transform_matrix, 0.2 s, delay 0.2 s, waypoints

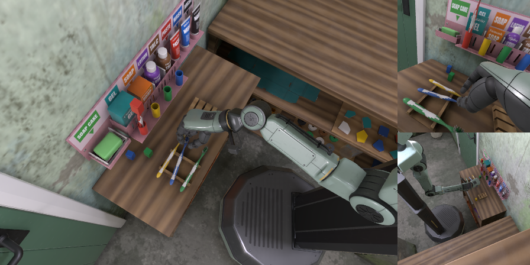R 516 -141 812, 25 26 -93, 93 -32 17, 3, tips 20 40 148, 21 72 150, 8 53 90, -13 48 80. Camera 504 155 1654, -3 -37 -93, -99 -11 7
matrix: 0.252 0.934 0.254 0.516 0.914 -0.316 0.255 -0.141 0.318 0.168 -0.933 0.812; gripper: 0.003; thumb: 0.020 0.040 0.148; index: 0.021 0.072 0.150; middle: 0.008 0.053 0.090; ring: -0.013 0.048 0.080

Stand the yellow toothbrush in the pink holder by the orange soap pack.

matrix: 0.252 0.934 0.252 0.521 0.915 -0.315 0.252 -0.135 0.315 0.167 -0.934 0.772; thumb: 0.019 0.039 0.149
